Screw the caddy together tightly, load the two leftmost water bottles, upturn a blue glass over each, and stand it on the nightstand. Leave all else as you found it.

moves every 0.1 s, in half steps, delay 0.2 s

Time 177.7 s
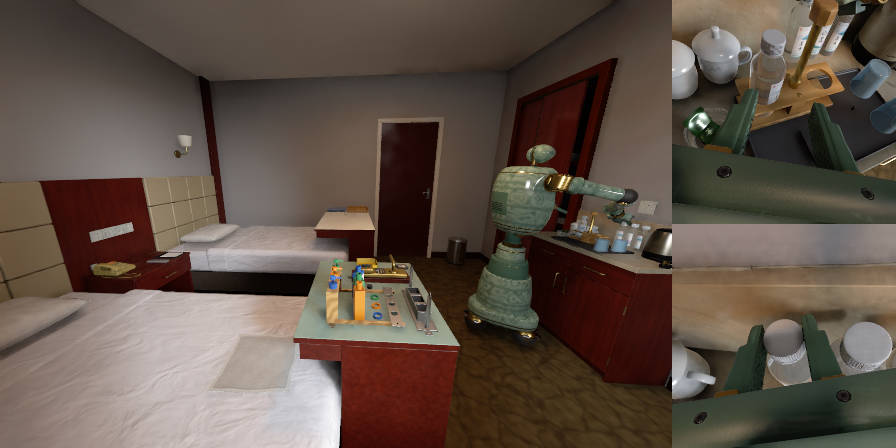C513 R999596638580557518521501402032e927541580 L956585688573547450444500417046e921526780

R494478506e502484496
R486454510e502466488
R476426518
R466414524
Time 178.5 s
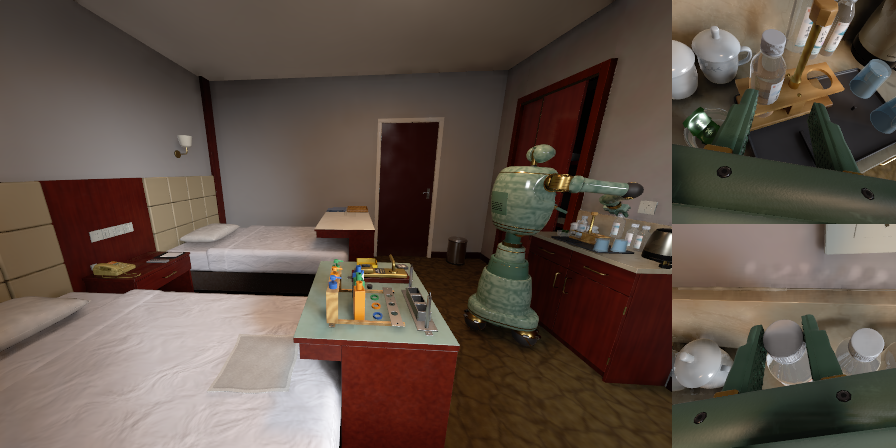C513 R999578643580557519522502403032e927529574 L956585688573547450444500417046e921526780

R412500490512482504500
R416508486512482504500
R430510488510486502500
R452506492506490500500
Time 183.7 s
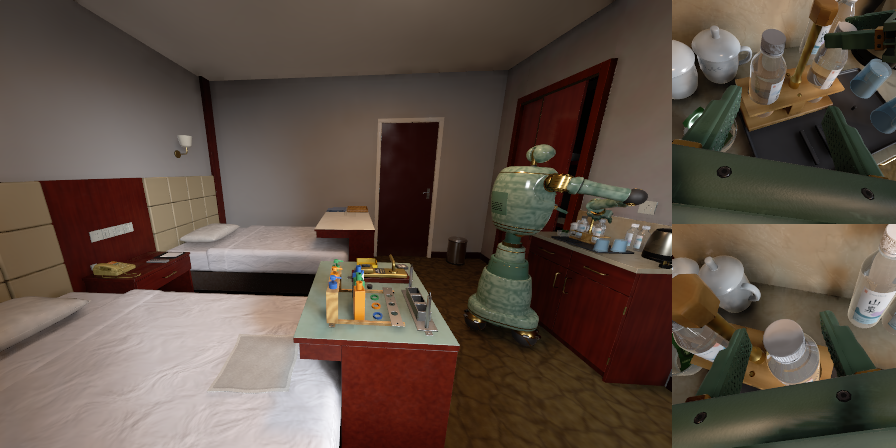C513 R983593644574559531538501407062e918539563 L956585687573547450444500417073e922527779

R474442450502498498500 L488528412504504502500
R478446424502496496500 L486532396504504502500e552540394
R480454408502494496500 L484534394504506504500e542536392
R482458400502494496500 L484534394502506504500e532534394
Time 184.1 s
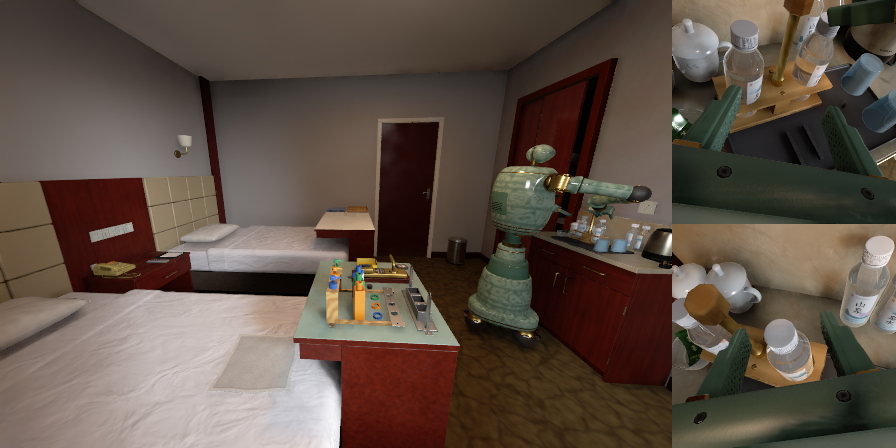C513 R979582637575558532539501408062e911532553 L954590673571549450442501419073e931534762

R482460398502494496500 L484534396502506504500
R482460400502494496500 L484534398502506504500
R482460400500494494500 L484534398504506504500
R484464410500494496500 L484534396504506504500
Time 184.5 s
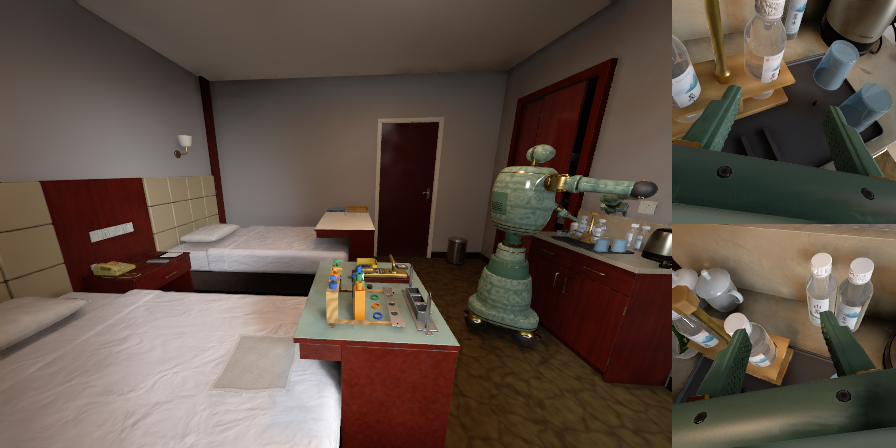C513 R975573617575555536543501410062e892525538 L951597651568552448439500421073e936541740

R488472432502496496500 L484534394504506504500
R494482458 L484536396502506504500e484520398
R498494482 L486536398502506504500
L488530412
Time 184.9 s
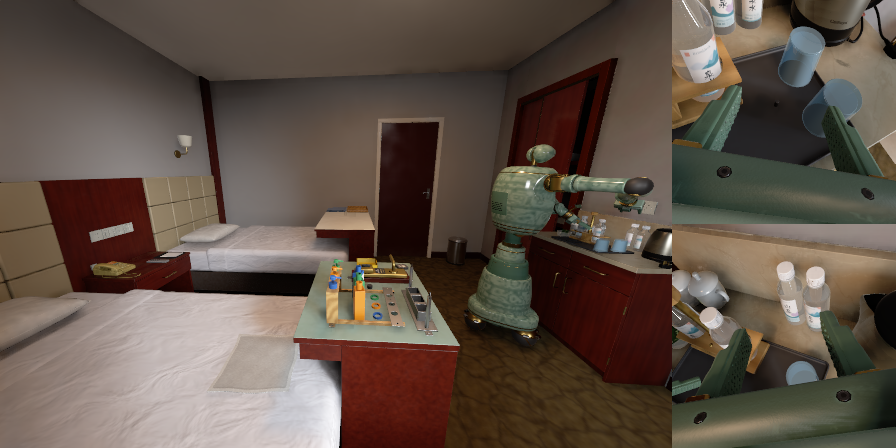C513 R972567600576552539546501411062e877522533 L948605629564555447436501423073e935547719

L490522432502504502500
L494514458
L498506484
hold
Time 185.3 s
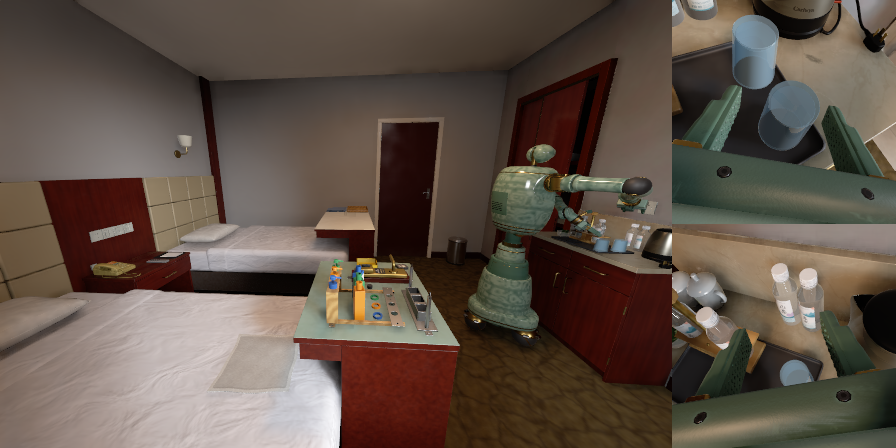C513 R972566599576552539546501411062e877522533 L946610612562557446434501425073e930550705

hold
hold
R498498500
hold
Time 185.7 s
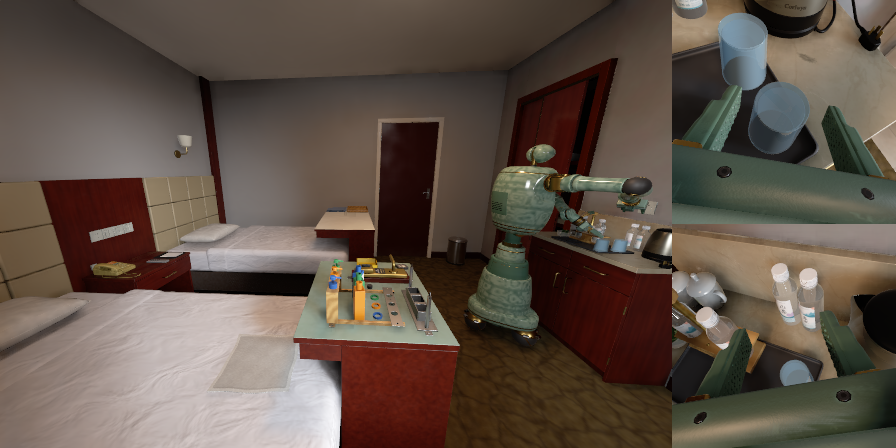C513 R972566599576552539546501411062e877522533 L946611611561557446433500425073e930550704

L502500502
hold
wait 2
L504516494
L510534488e486524490
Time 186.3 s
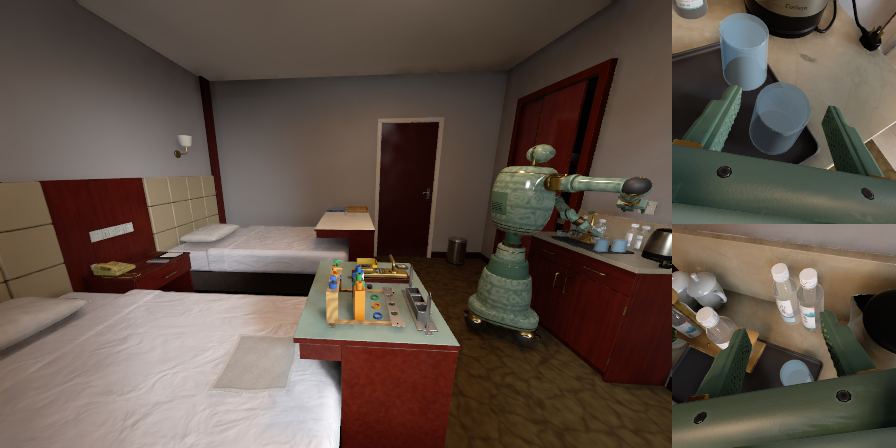C513 R972566599576552539546501411062e877522533 L946611611561557446433500425073e930550704

L514546484500502500500e478542492
L514548482e474548494
L514544486e472546492
L510536488e478532490
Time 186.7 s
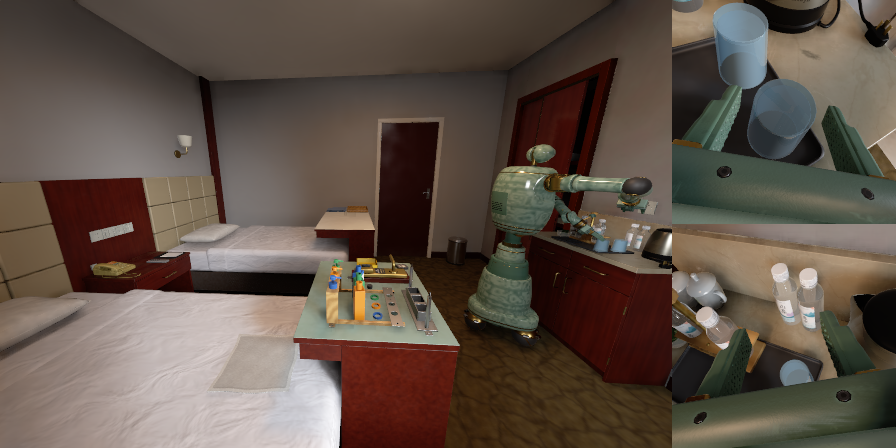C513 R972566599576552539546501411062e877522533 L949619608561557445433500426073e926557702

L506520494e488514492
Le496504496
L500498500
hold
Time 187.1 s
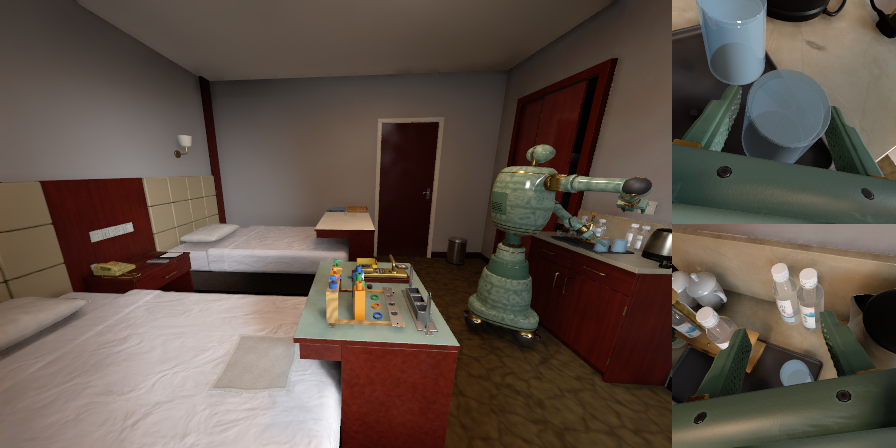C513 R972566599576552539546501411062e877522533 L951625606561557445433500426073e923561701

hold
hold
L500498500500500500482
hold
hold
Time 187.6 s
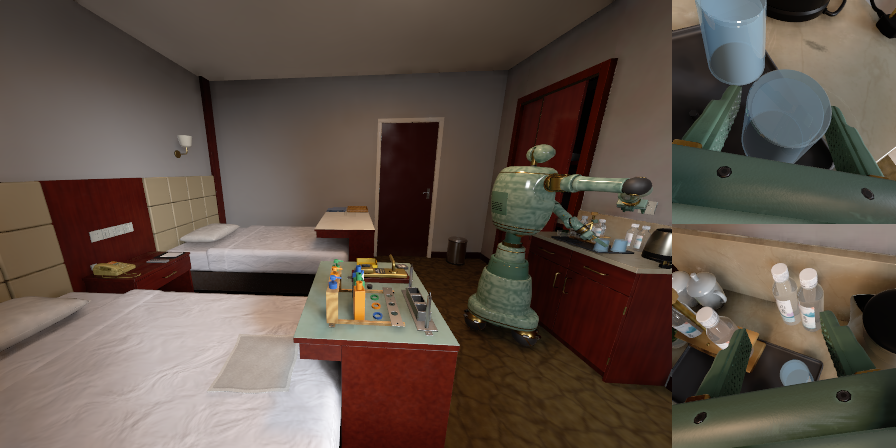C513 R972566599576552539546501411062e877522533 L951625606561557445433500426060e923561701

hold
L498484502500500500494
L498458506
L502436522
L504426550500498500500
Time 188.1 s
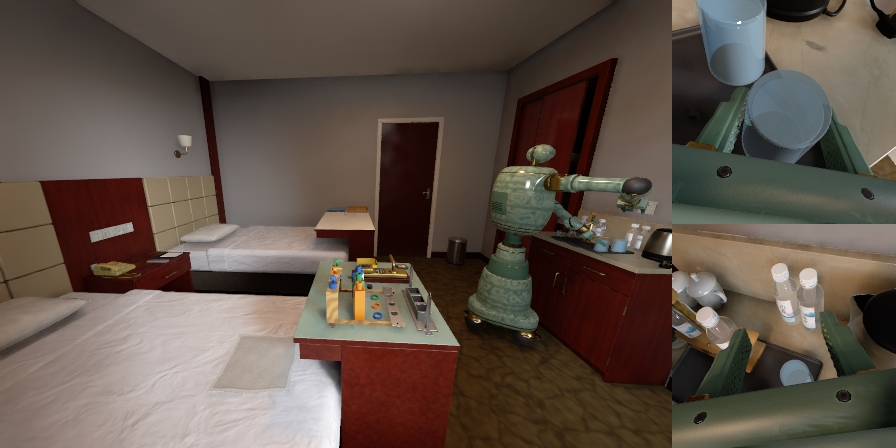C513 R972566599576552539546501411062e877522533 L950623606561557445433500426060e924559702

L506426576
L506430590500496500500
L506432594500496500500
L506434594500496500500
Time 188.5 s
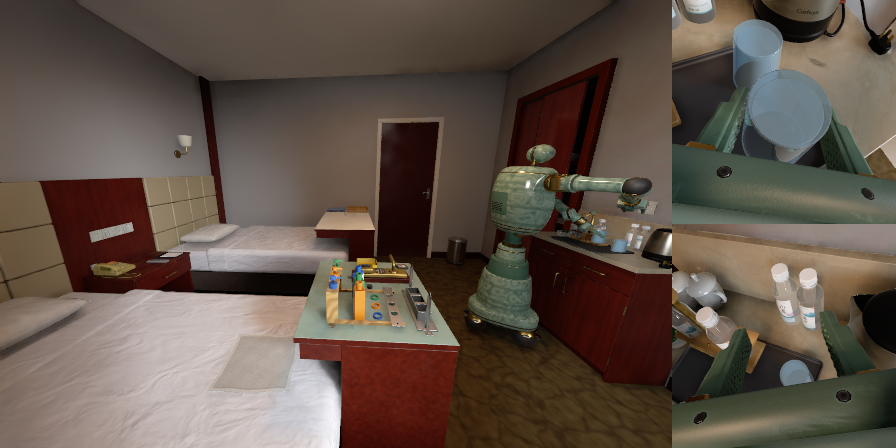C513 R972566599576552539546501411062e877522533 L951608617561558446433500425060e932552717

L506434594500496500500
L508434594500496500500
L508434596500496500500
L510434596500496500500
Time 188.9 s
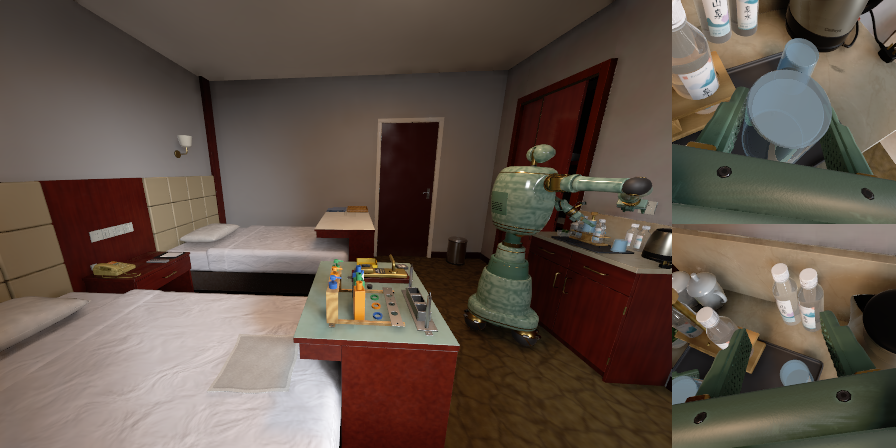C513 R972566599576552539546501411062e877522533 L952594637562558447435500424060e936544736

L522438594500496500500
L540446590500496500500
L562456582500496500500
L580468570502496500500
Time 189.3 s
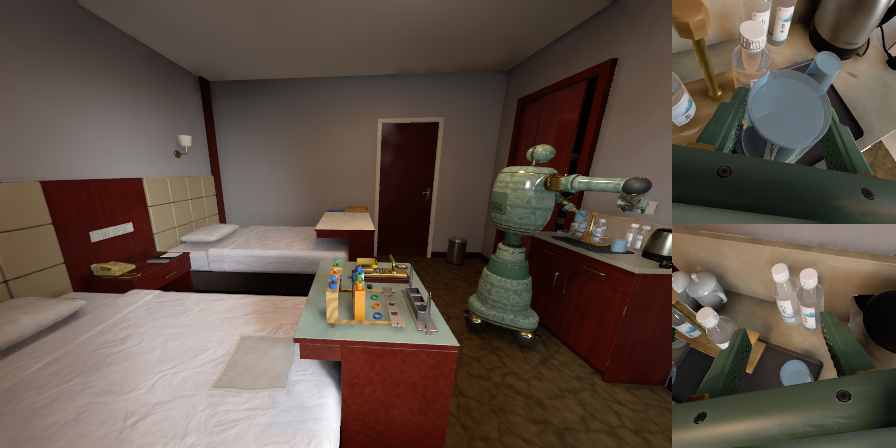C513 R972566599576552539546501411062e877522533 L956581656564558448437500422060e934533756

L596478558
L600488548500498500500e486466530
L590492538e492474516
L572492530500498498500e496482508
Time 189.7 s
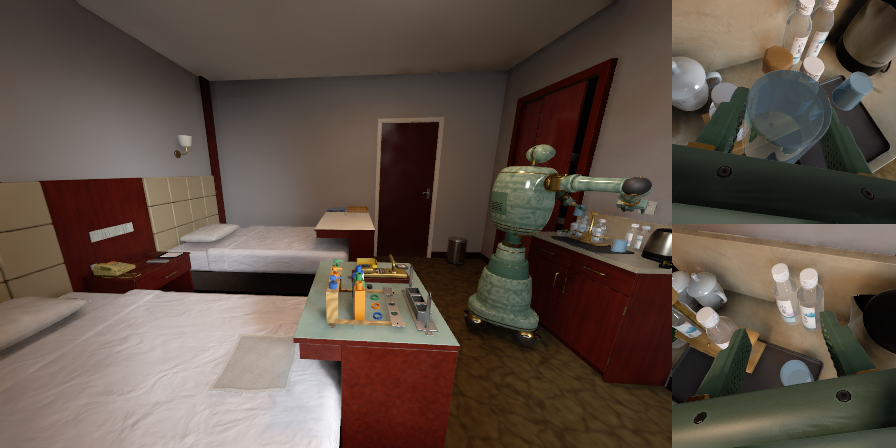C513 R972566599576552539546501411062e877522533 L973576670564558450439500421060e930524767

L544494520500498498500
L518498510
hold
hold
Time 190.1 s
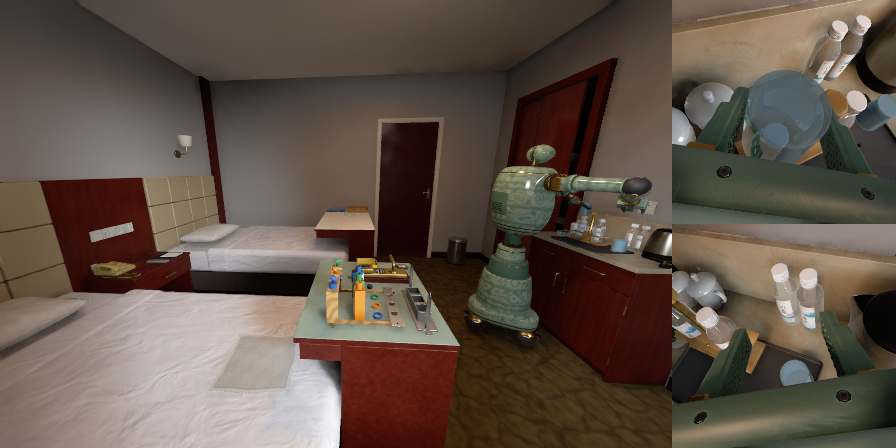C513 R972566599576552539546501411062e877522533 L986575675565558451439500421060e929522768

hold
hold
hold
L496498498
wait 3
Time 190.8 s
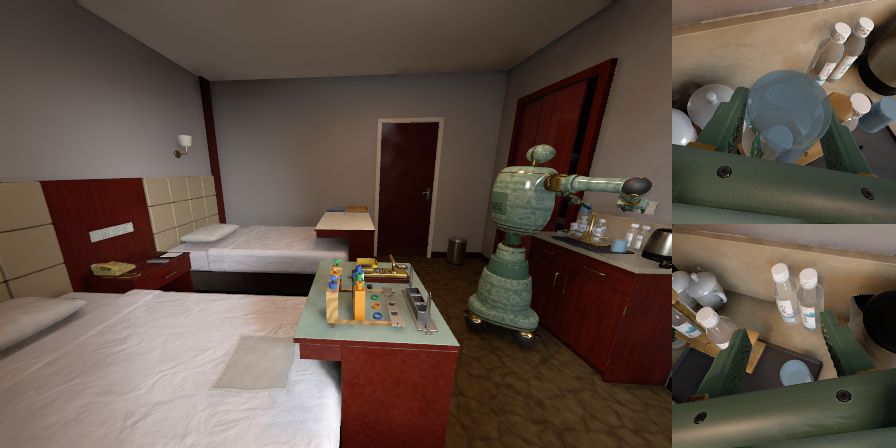C513 R972566599576552539546501411062e877522533 L986575675565558451439501420060e929522768

L500522500
L500546500
L498560498
L498558494
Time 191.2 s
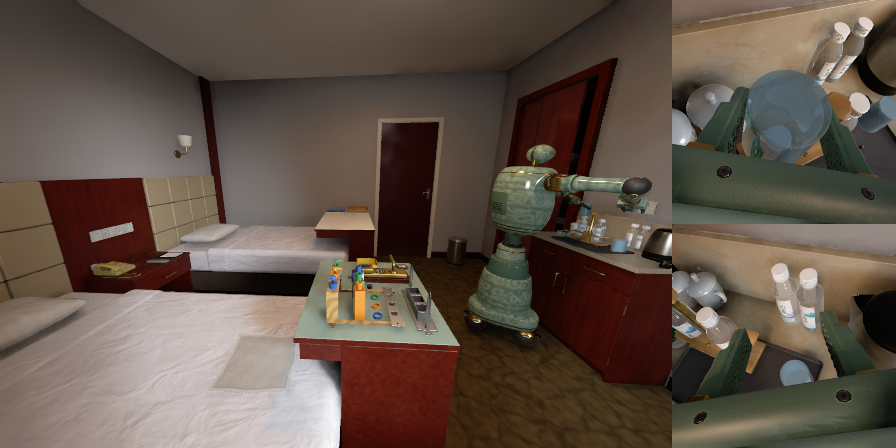C513 R972566599576552539546501411062e877522533 L986578675565558451440501420060e929525768

L498554492
L496548492
L498538496
L498530498
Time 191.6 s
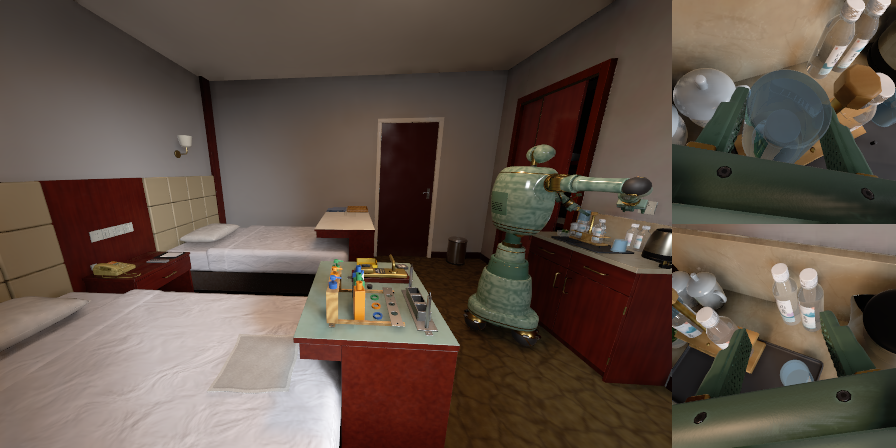C513 R972566599576552539546501411062e877522533 L986590674565558451440501420060e930534765

L498522500
L498514500
L500508500
hold
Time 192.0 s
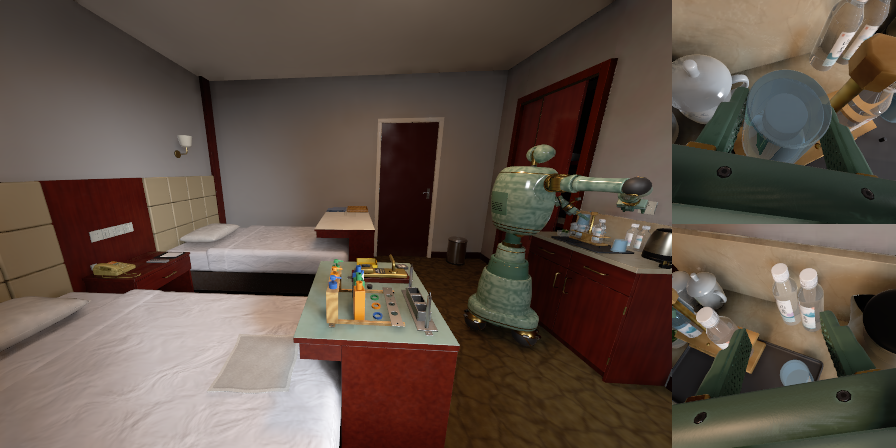C513 R972566599576552539546501411062e877522533 L986596673565558451439501420060e929538765

hold
hold
hold
R500500500500498500511 L498498502498500500511
hold
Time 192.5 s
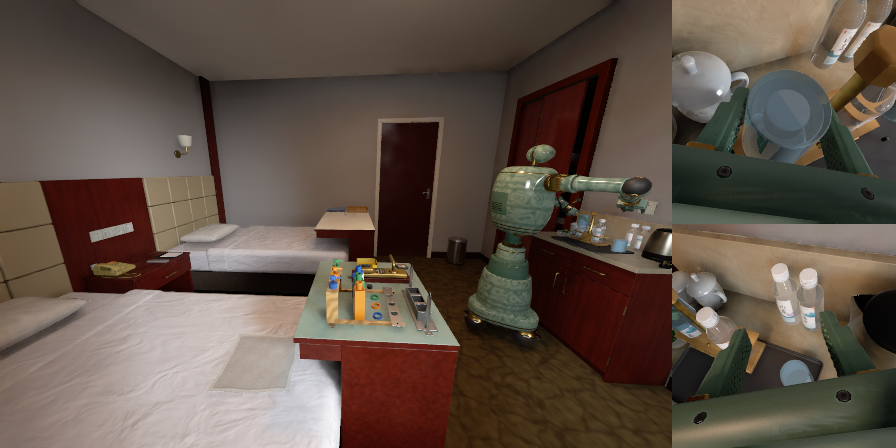C513 R972566599576552539546501411062e877522533 L986597673565558451439501420060e929538764

hold
hold
R498502500 L498498500
R498522502498504500500 L488484508
R496548504498506502500 L474470518
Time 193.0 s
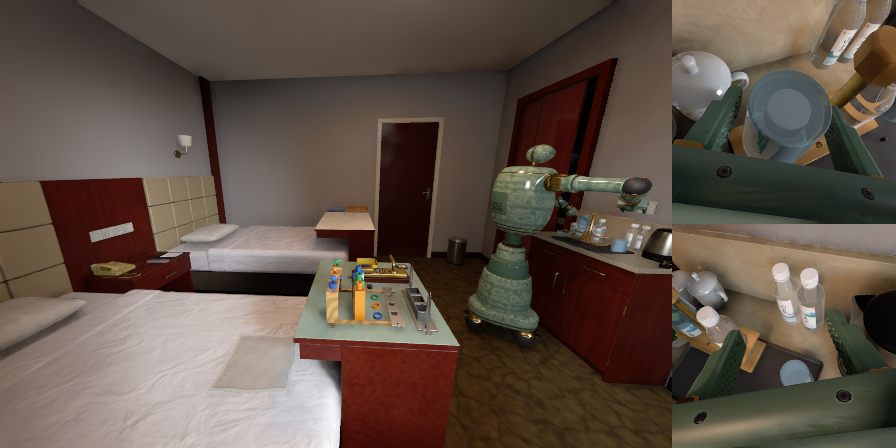C513 R972567599575552540546501411073e877522533 L986597674565557450439500420071e929538765

R496574508498508502500 L458456530500498498500
R496594510500512504500 L444452536
R496604510500512504500 L430460536496498494500
R494604510498512502500e534546518 L420476534492496492500
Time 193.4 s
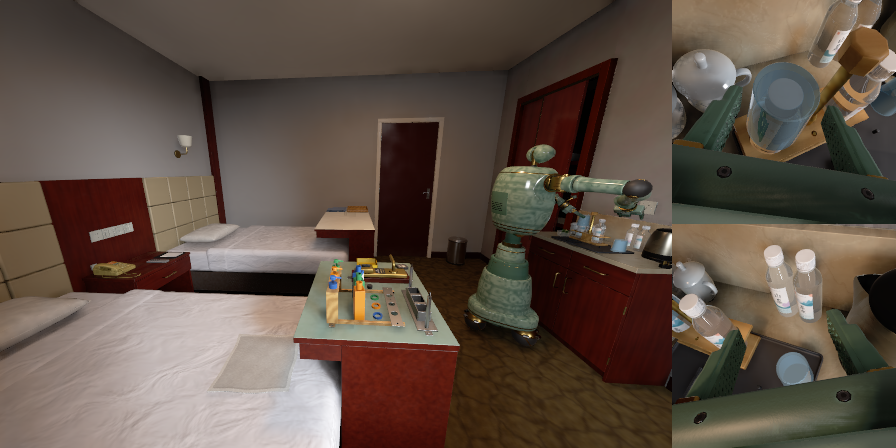C513 R972581600576554535541501409073e881528534 L978589679566557451440500420071e925534773

R494602510498512502500 L416488534492494490500
R494594510498512502500 L422490530492494490500
R494578508500510504500 L438492522494496492500
R496554506500506502500 L460494514496496494500
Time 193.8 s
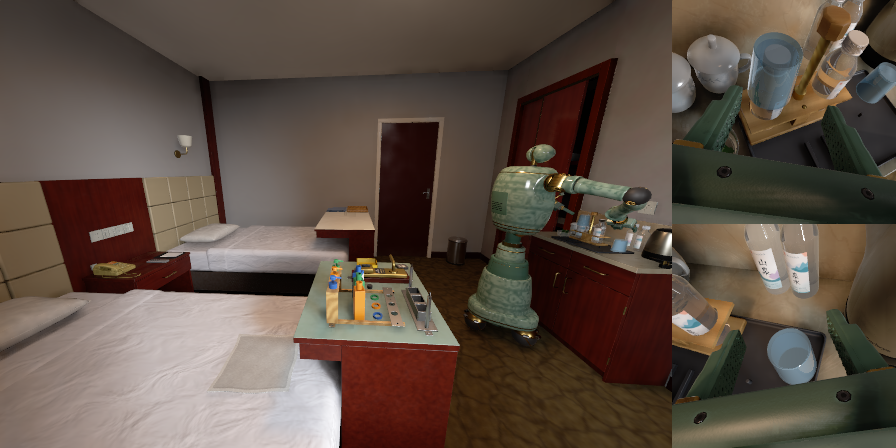C513 R971602602578556528533500406073e887538538 L961585686571550451443500418071e916539783

R498528502 L478498508
L492498502498500500500
hold
L500500500
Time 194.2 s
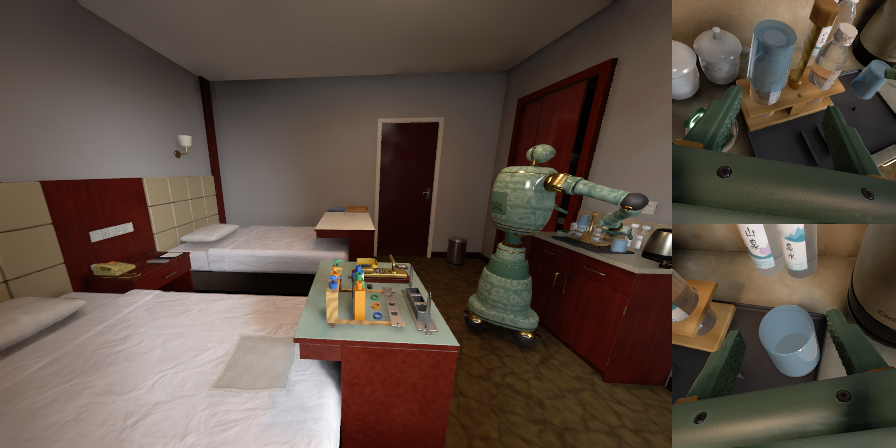C513 R970610603578557526531501405073e889543540 L956584688573547451444500417071e912541785

R500502500
R508518502500502500500
R516534506
R522546508
R522550508
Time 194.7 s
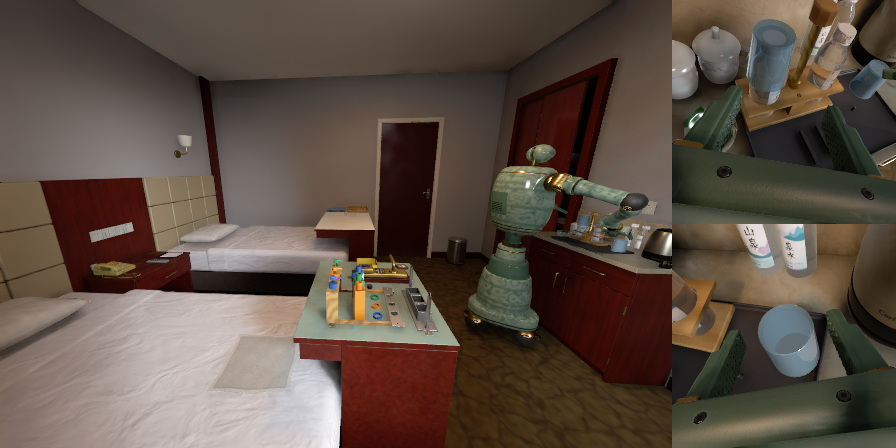C513 R972612603578557525530501405073e891545542 L956585688573547451444500417071e912541785

R520544506500502500500
R516536506
R508522504
hold
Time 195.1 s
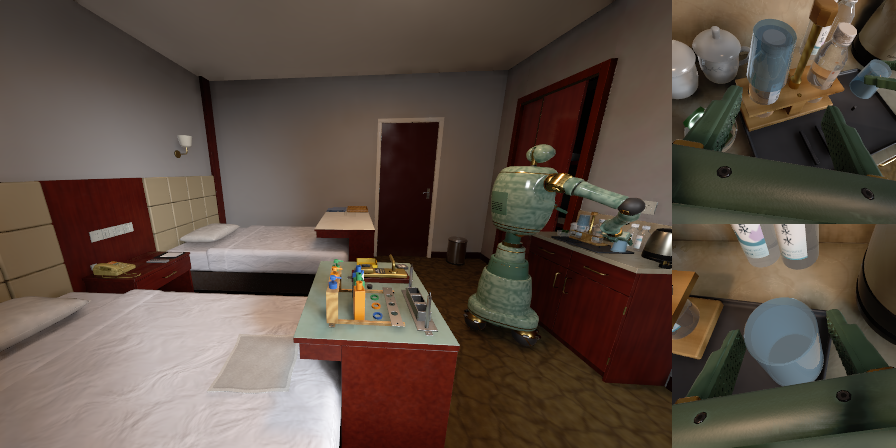C513 R976622605578557524529501404073e894551547 L956585688573547451444500417071e912541785

hold
hold
R500498498500500500482
hold
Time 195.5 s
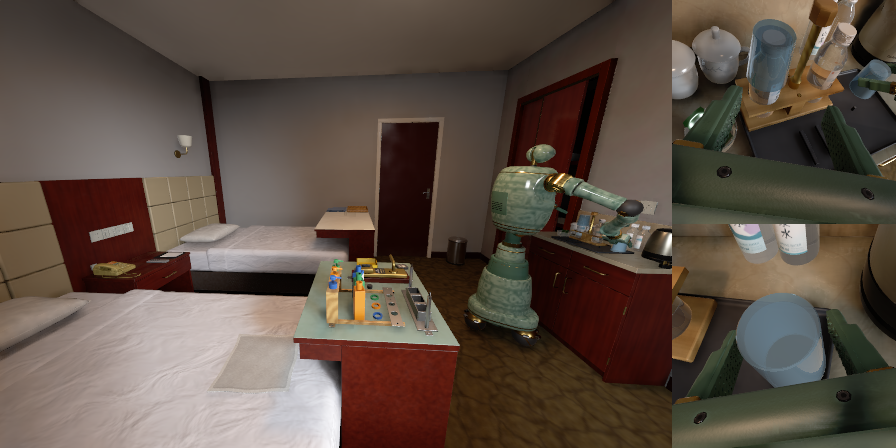C513 R977624605578557524529501404073e895552547 L956585688573547451444500417071e912541785

hold
hold
R498484500500500500493
R500460502500500500504
R502432510500498500500
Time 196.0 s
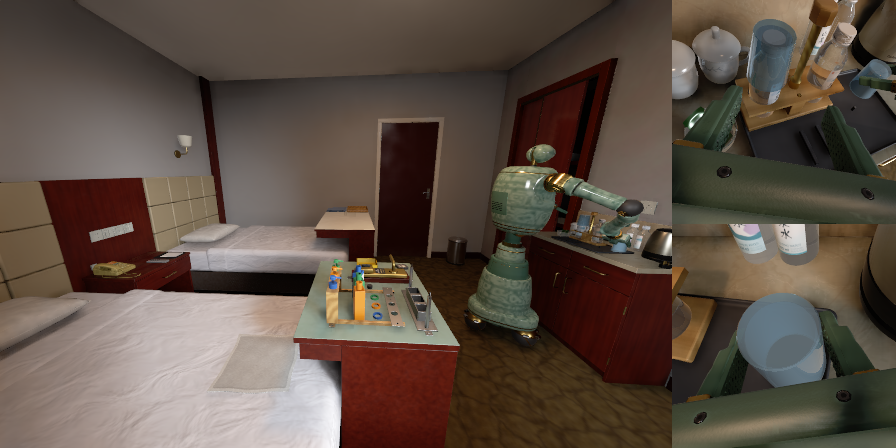C513 R977624605578557524529501404061e895552547 L956585688573547451444500417071e912541785

R504410524500496500500
R506398536500492500500
R508396546500490500500
R508398548500490500500
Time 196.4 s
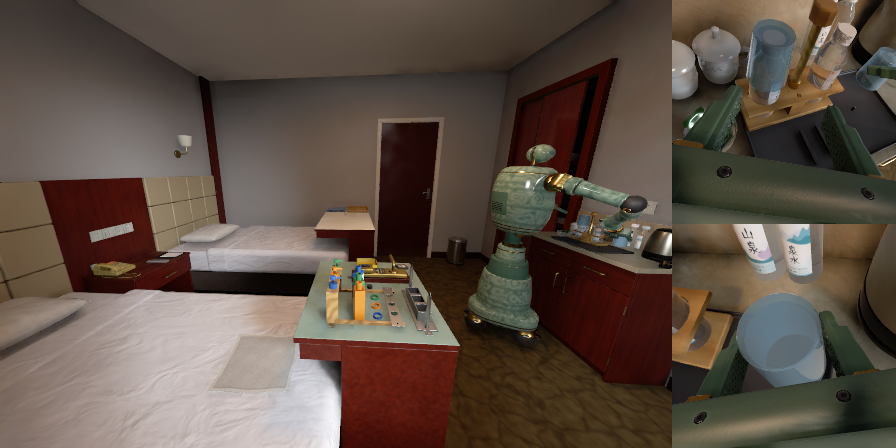C513 R977609608578557526531501405061e896542544 L956585688573547451444500417071e912541785

R508398550500490500500
R510404556500488500500e532446512
R514412570500486500500e542448522
R516430582500484500500e552458536
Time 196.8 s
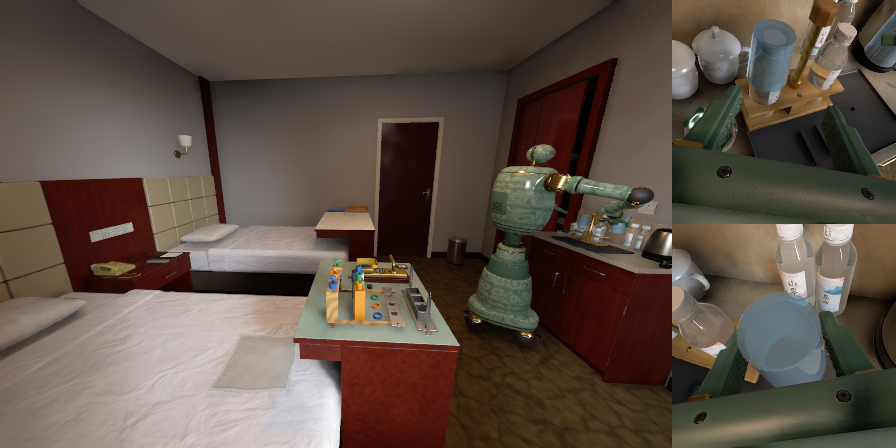C513 R979588618576558531538501407061e901532545 L956585688573547451444500417071e912541785

R516448594500482498500
R514468588500482498500
R512484570502486500500
R506494542502490500500
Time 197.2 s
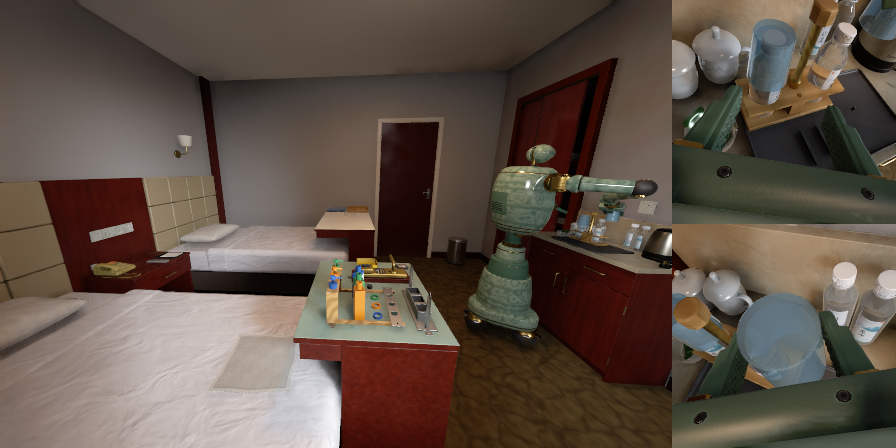C513 R982575635572557540548500413061e912525553 L956585688573547451444500417071e912541785

R502496518
hold
hold
hold
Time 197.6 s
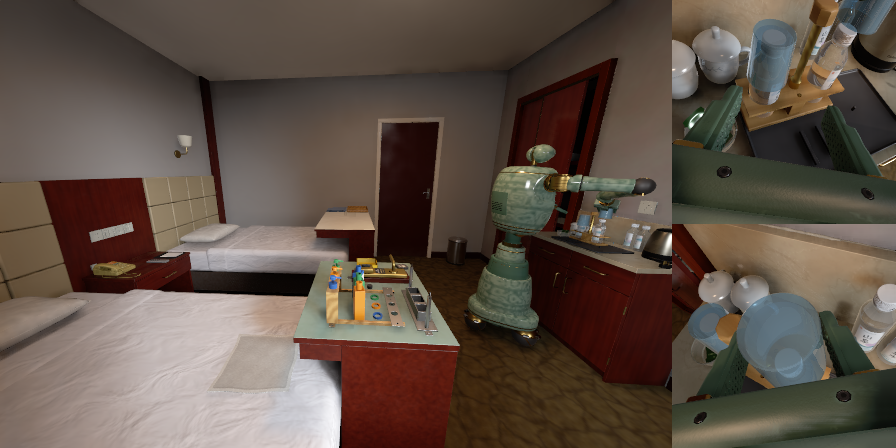C513 R984574643569557544553501416061e915524557 L956585688573547451444500417071e912541785

R498518500
R496538502
R496552504
R498552504
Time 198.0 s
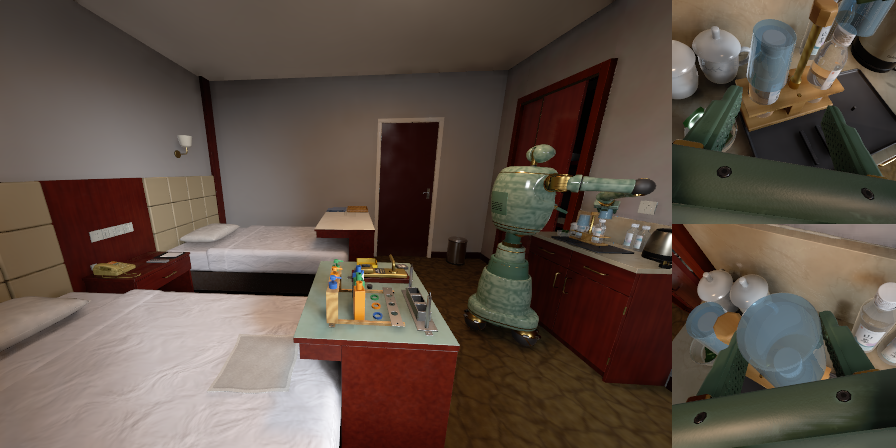C513 R984578643569557545554501416061e915527557 L956585688573547451444500417071e912541785

R500550506
R498546510
R498538508
R498532502
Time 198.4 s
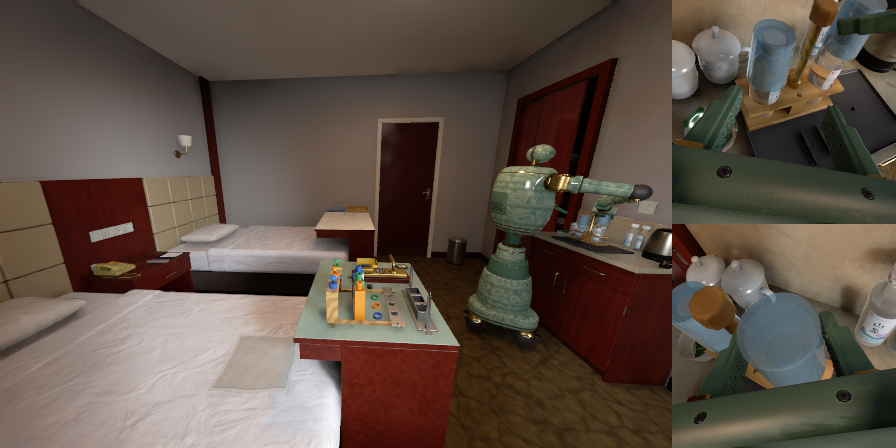C513 R984589645569557545554501416061e916535559 L956585688573547451444500417071e912541785

R500526500
R498522500
R498514500
R498510500
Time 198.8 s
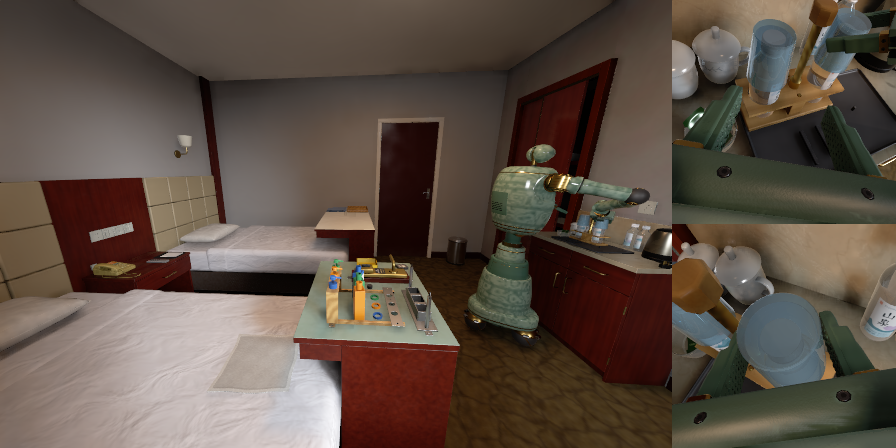C513 R984595645569557544554501416061e916539560 L956585688573547451444500417071e912541785

R500506500
R500500500498500500500
hold
hold
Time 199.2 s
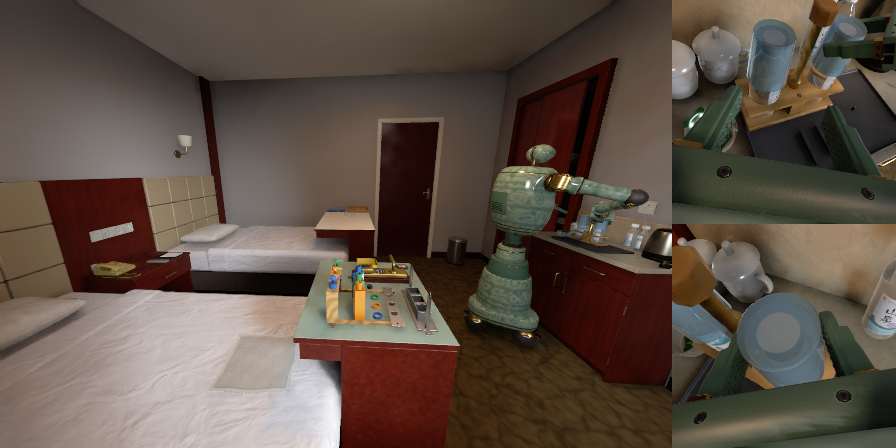C513 R984596645569557544554501416061e916540561 L956585688573547451444500417071e912541785

hold
R498500498500500500510
hold
R496498498 L502496502
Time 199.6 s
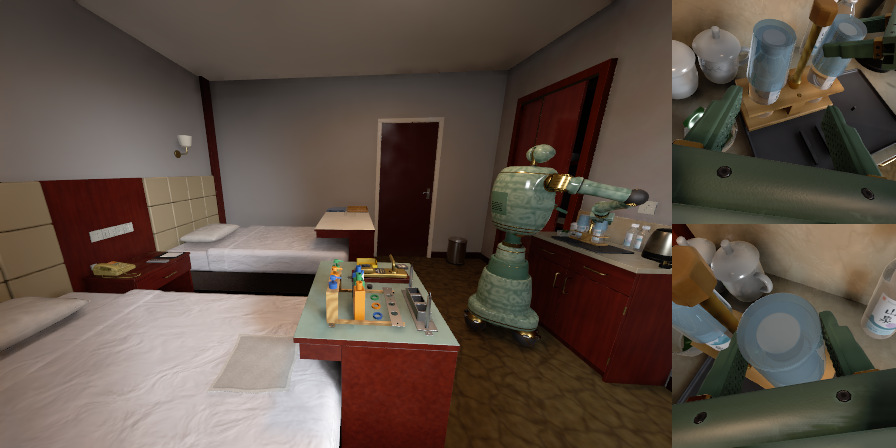C513 R984596645569557544554501416071e916540561 L956585688573547451444500417071e912541785

R486484492 L510484512500496500500
R474466486 L524468526500490500500
R464448484 L538450540502484500500
R464440492500502500500 L548438552502480502500
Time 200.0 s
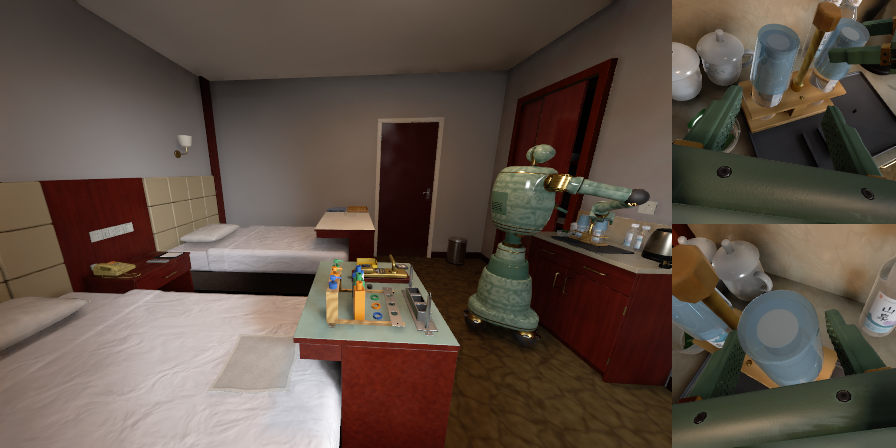C513 R981593643569558544554501416071e914538558 L958582690575547453447500415071e912539787

R476436518500508500500 L554432558502478502500
R492436544500512500500 L556430560500478502500
R504440562500520500500 L558428560500478502500e488446516
R508450562500528500500 L558430560502478502500
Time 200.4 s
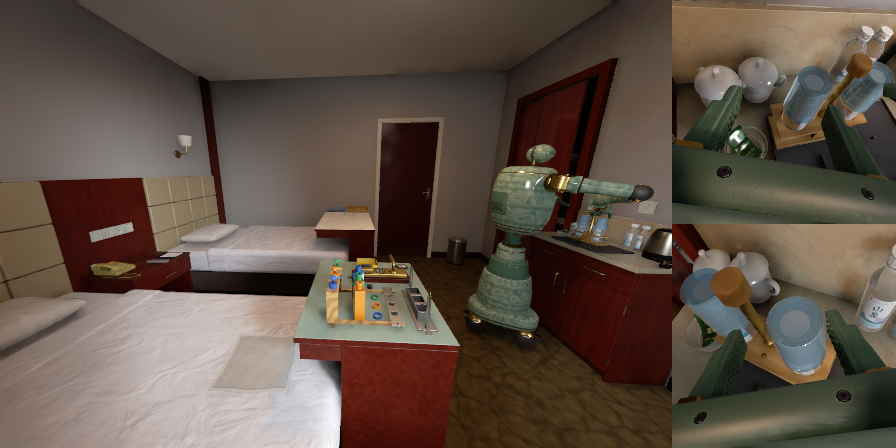C513 R976580646571557541549501413071e915532558 L969568702580548465460500408071e909530791

R510464548500534500500 L554432558502478500500
R508478532500534500500 L550434554502480500500
R506492520500534498500 L538448542502484500500
R506500512500534498500 L526464528502488500500
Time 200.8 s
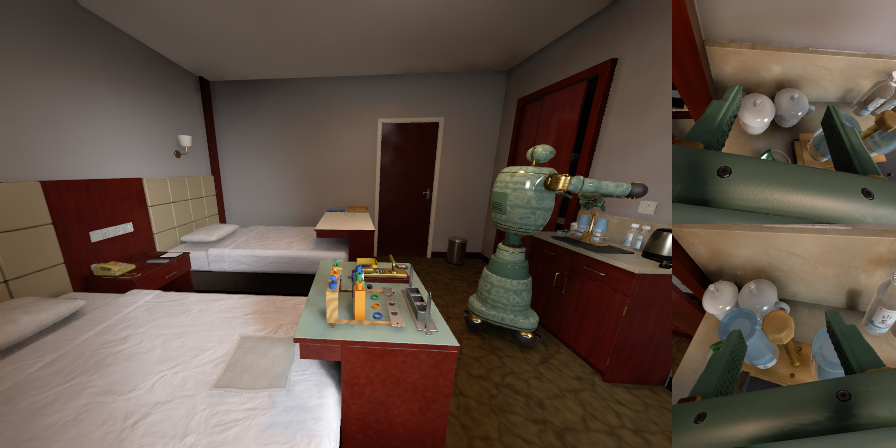C513 R978573656578558524529501404071e926531573 L981554714584550477474500403071e907521793

R506502508500530500500 L514482516500494500500
R504500504500522500500
R500500502500512498500
hold
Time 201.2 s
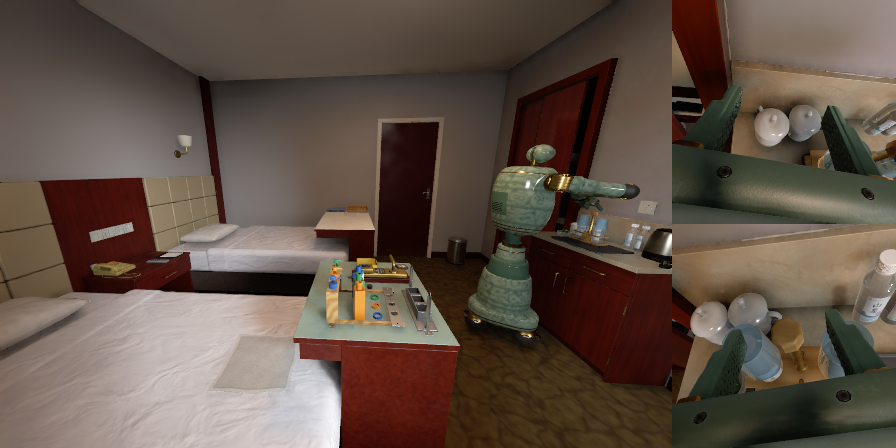C513 R979573658581558508509501400071e930534583 L984549718585550482479500402071e906518793

hold
hold
R510514500500500502473
R520530502
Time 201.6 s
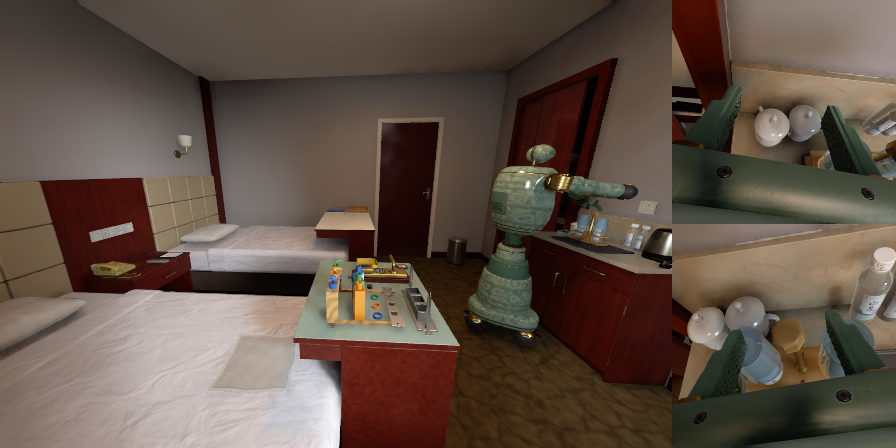C513 R979573658582557506507501400071e930534584 L984549718585550482479501402071e906518793

R524540502
R526540502
R522536500
R518528500
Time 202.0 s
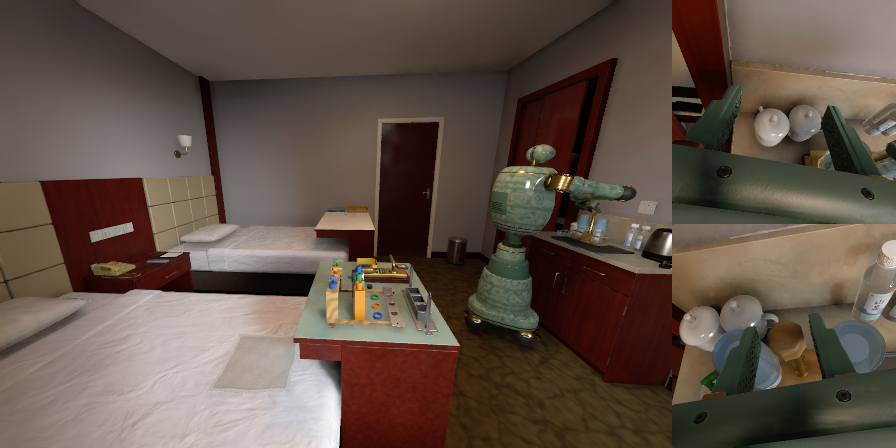C513 R984581659581558506507501400044e930538585 L984550718585550482479500402071e906518793

R510516502
hold
hold
hold
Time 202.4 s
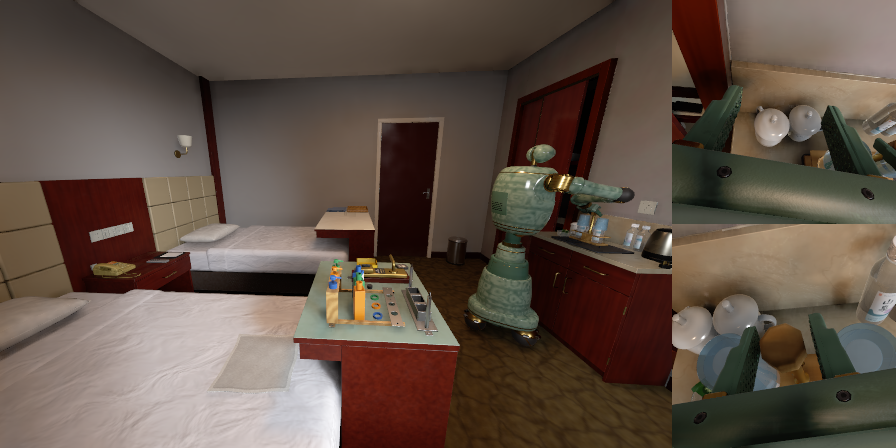C513 R987585659581558506507501400044e930540586 L984550718585550482479500402071e906518793

R498498498500500500477
hold
hold
hold
R498488498
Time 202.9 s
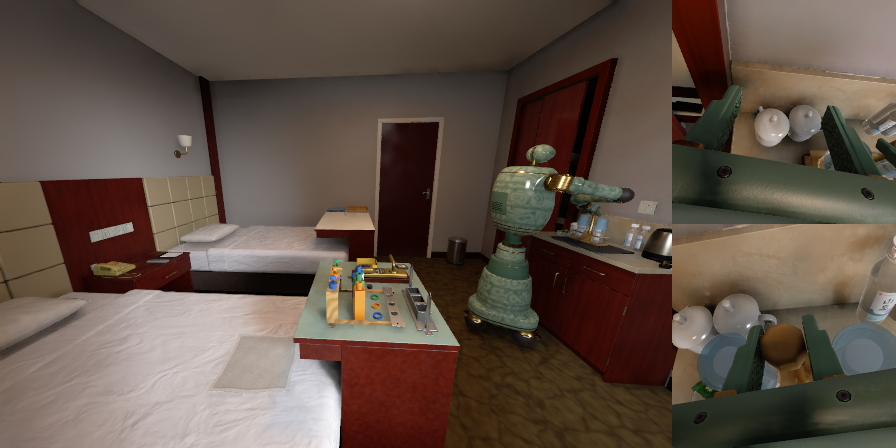C513 R987584659581558506507501400033e930539586 L984550718585550482479500402071e906518793

R494470500
R492450500e504468494
R490430502
R486426502
